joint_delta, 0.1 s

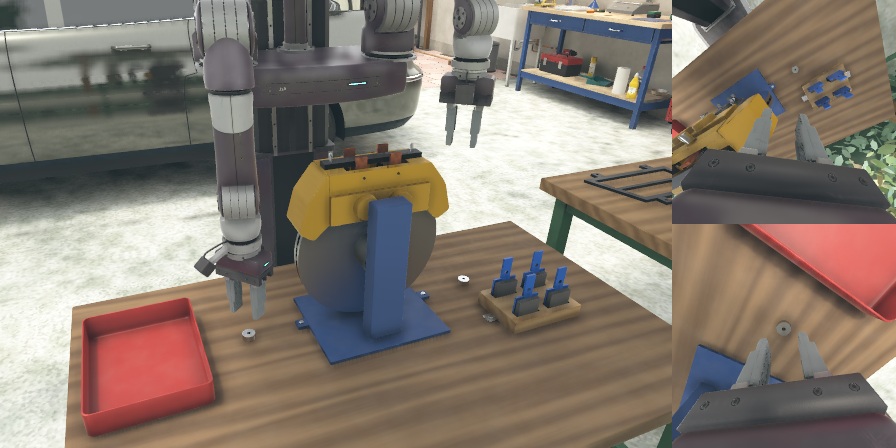R joints 10 55 59 61 2 4 -144, 377 -244 776, 1 0 -100, -74 -67 -1, 40. L joints 3 10 34 114 -1 21 -43, 362 204 1055, 1 0 -100, 66 75 1, 35. Torso joints 849. Base. Camera 1196 -398 1377, -82 33 -46, 37 93 1

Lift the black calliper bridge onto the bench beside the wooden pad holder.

R500501499499500501500500 L426462461505504575422500 B500500500
